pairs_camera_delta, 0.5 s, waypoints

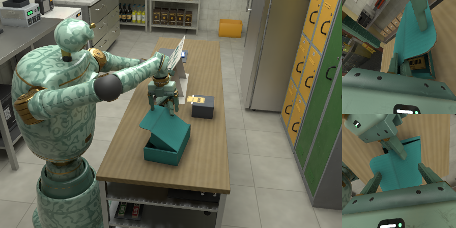R -28 -25 1356, 10 87 49, 95 6 -29, 100. L -3 2 1402, 16 81 -56, -62 52 58, 8. Base. Camera 858, 4 -85 -52

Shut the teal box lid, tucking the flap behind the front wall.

R: position x=+18 y=+49 z=+22 rotation rx=-0.2 ry=+0.0 rz=-0.3 grip=-1 | L: position x=-8 y=+6 z=+7 rotation rx=-2.2 ry=+3.3 rz=-6.2 grip=-1 | base forward=+0 left=+0 turn_left=+0.0
